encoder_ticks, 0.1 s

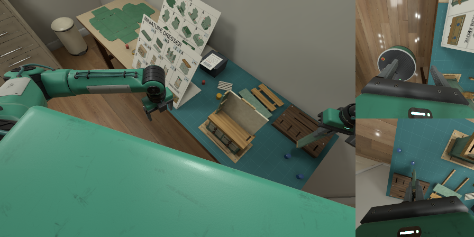R joints 75 72 -91 115 -102 77 47, 485 -389 210, 1 -1 -100, 4 100 -1, 5. L joints 47 50 -73 123 58 -90 120, 423 202 142, 0 0 -100, 77 -64 0, 90. Torso joints 743. Base. Camera 116 19 753, 44 15 -88, 32 -95 0
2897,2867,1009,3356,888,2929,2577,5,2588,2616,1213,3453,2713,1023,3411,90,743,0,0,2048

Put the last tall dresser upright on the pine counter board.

2904,2851,1014,3401,885,2949,2407,0,2588,2616,1213,3454,2713,1023,3411,90,743,0,0,2048
